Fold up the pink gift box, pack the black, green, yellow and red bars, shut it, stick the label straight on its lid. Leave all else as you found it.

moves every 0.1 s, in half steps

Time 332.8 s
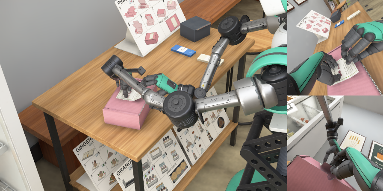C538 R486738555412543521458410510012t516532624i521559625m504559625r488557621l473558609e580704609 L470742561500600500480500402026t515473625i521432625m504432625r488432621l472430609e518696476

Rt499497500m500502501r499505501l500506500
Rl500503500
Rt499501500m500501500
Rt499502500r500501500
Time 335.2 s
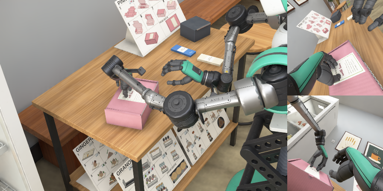C538 R511726559413544521457410510031t515524624i521570625m504570625r487570622l473572609e590699623 L470742562499600501480501402027t515474624i521429626m504433626r488432621l472430609e518696476

Li500501500
Lm500497500
Li500502500
Li500502500
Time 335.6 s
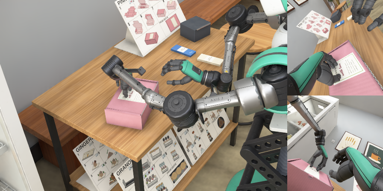C538 R510726559413544521457410510031t515524624i521570625m504570625r487570622l473572609e590699623 L470742562499600501480501402028t515474625i521430626m504431625r488432621l472430609e518696477

L505510493i500503500
L515510490t499504501
L526510487i500502500m500501500
L528508488t502503501
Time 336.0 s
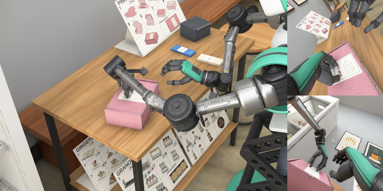C538 R510726559413544521457410510031t515524624i521570625m504570625r487570622l473572609e590699623 L473742560499600500480500402028t512475625i521433626m504431625r488432621l472430609e518697473

L528508488m500502500
L530506489t505502500
L530506489t505501500
L530506489t505500500
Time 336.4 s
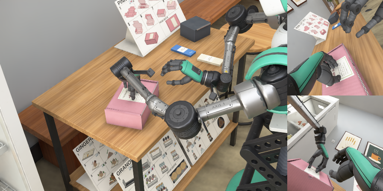C538 R510726559413544521457410510031t515524624i521570625m504570625r487570622l473572609e590699623 L479742558499600500480500402029t514477625i521433626m504433625r488432621l472430609e519699467

L530506489t503499500
L528506488t502498500
L524506491
Lt502498500
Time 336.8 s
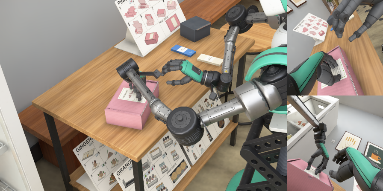C538 R510726559413544521457410510031t515524624i521570625m504570625r487570622l473572609e590699623 L484742556499600500480500402027t516475625i521433626m504433625r488432621l472430609e520700462

hold
hold
L502464493t501499499i500499499
L501424482t501498499
